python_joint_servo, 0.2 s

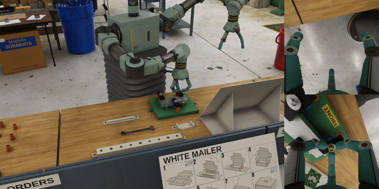R joints 80 8 -85 102 -138 118 138, 417 42 69, 0 0 -100, -11 99 0, 23, tips 0 -20 133, 17 9 133, -16 10 133. L joints -10 121 5 106 -89 91 -100, 375 477 234, 0 0 -100, 0 -100 0, 142, tips 0 82 147, 71 -41 147, -71 -41 147. Torso joints 370. Base. Camera 1321 -791 788, -72 46 -52, 56 83 -3
right.servo_j([1.403, 0.138, -1.486, 1.786, -2.409, 2.051, 2.403])
right.gripper.move(0.023)
right.move_thumb(0.000, -0.020, 0.133)
right.move_index(0.017, 0.009, 0.133)
right.move_middle(-0.016, 0.010, 0.133)
left.servo_j([-0.171, 2.108, 0.084, 1.858, -1.553, 1.584, -1.742])
left.gripper.move(0.142)
left.move_thumb(0.000, 0.082, 0.147)
left.move_index(0.071, -0.041, 0.147)
left.move_middle(-0.071, -0.041, 0.147)
torso.move(0.370)
base.move(0.000, 0.000, 0.000)

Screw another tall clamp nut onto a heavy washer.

right.servo_j([1.414, 0.136, -1.457, 1.790, -2.416, 2.095, 2.381])
right.move_middle(-0.017, 0.010, 0.133)
left.servo_j([-0.171, 2.107, 0.084, 1.859, -1.554, 1.583, -1.741])
